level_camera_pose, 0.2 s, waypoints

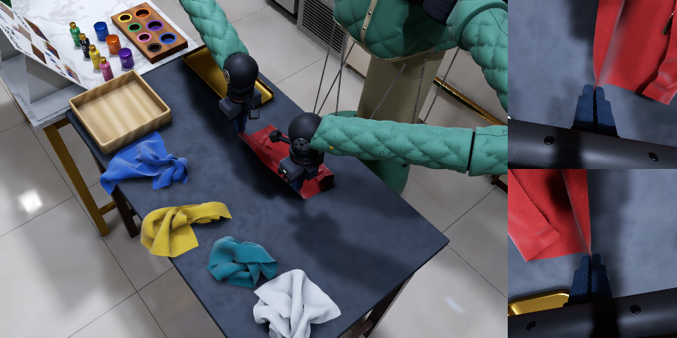R -37 1018 881, -3 100 -2, -79 -4 -62, 2. L 115 1018 681, -4 100 -2, 78 4 62, 2. Base. Camera 1104, 0 81 58, 100 0 0
R491755470497600498421496438002 L529754420496600498578504562002 B500500500

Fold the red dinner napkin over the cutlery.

R495751473494600496421493439003 L532751423495600496578507562002
